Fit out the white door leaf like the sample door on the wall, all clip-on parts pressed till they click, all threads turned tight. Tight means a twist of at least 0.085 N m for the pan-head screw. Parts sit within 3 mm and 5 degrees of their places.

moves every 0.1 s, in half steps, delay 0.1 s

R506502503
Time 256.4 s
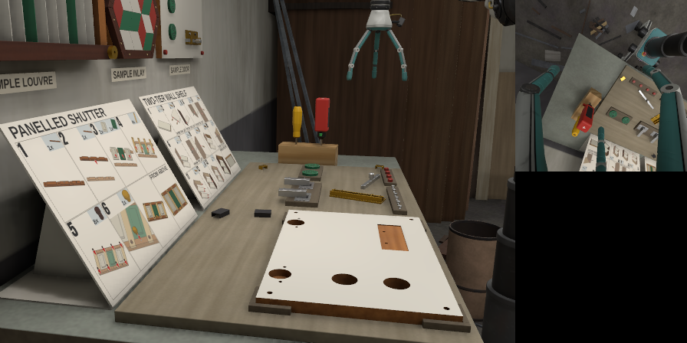C514 R593518648500600500482500402175t500404700i583548700m417548700e679444683

hold
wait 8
B500503502
B500509506
B500519512
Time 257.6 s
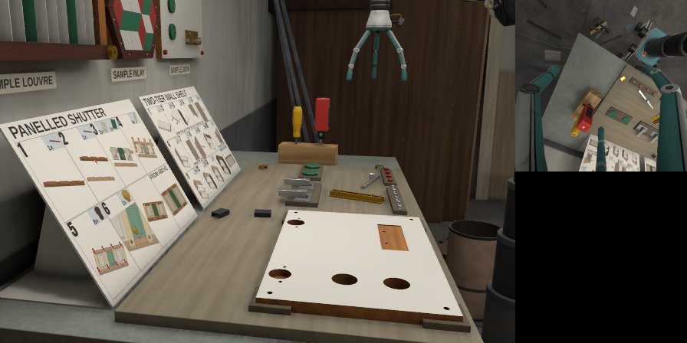C514 R593518648500600500483500402175t500404700i583548700m417548700e678443682

B500530518
B500539523
B499546529
B499552535
B499559537
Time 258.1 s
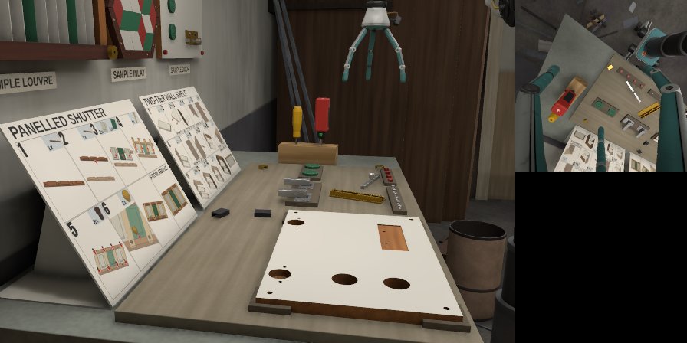C514 R583518624499600500491500400175t500404700i583548700m417548700e663439665

R491498489 B499564539
B499568542
B499570543
B498571544
B498570544
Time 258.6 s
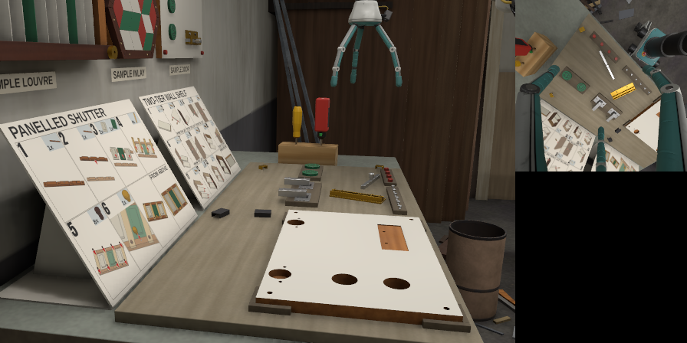C514 R565518572500600500506500400175t500404700i583548700m417548700e639437627

B498568543
B499565540
B499560538
B499554534
B499547530
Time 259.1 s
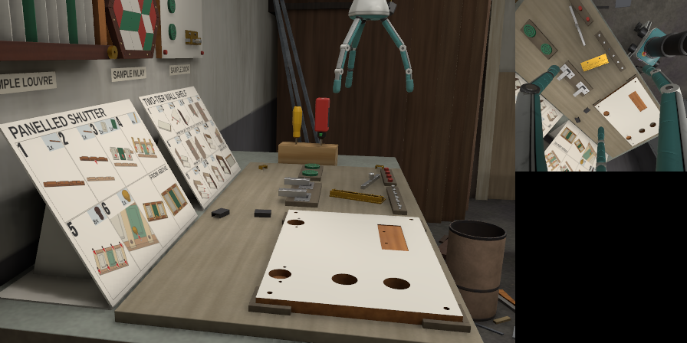C514 R557518521500600500521500402175t500404700i583548700m417548700e622438587

B500540525
B500531520
B500522514
B500512507
hold
